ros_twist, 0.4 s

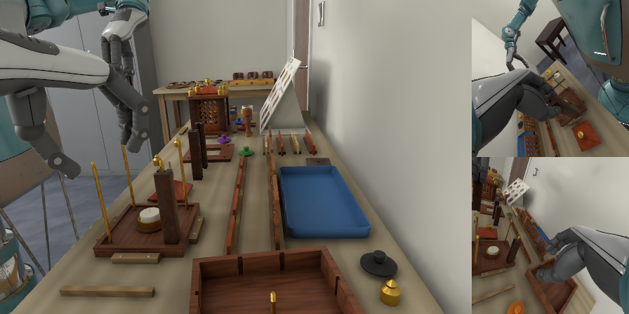R 423 -206 1058, 2 36 -93, 74 62 26, 47, tips 15 16 124, 24 78 126, 6 78 126. L 315 124 1096, 0 0 -100, 0 100 0, 19, tips 15 -31 124, 23 -64 125, 6 -64 125. Base. Camera 590 -494 1153, -9 94 -34, 100 8 -5

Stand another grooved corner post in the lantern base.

right_twist: {linear: {x: 0.000, y: 0.000, z: 0.000}, angular: {x: 0.00, y: 0.00, z: 0.00}}
right_gripper: {position: 0.047}
right_thumb: {thumb_x: 0.000, thumb_y: 0.000, thumb_z: 0.000}
right_index: {index_x: 0.000, index_y: 0.000, index_z: 0.000}
right_middle: {middle_x: 0.000, middle_y: 0.000, middle_z: 0.000}
left_twist: {linear: {x: 0.001, y: -0.132, z: 0.078}, angular: {x: -0.01, y: -0.01, z: -0.03}}
left_gripper: {position: 0.004}
left_thumb: {thumb_x: 0.000, thumb_y: 0.000, thumb_z: 0.000}
left_index: {index_x: 0.000, index_y: 0.000, index_z: 0.000}
left_middle: {middle_x: 0.000, middle_y: 0.000, middle_z: 0.000}
cmd_vel: {linear: {x: 0.000, y: 0.000}, angular: {z: 0.000}}
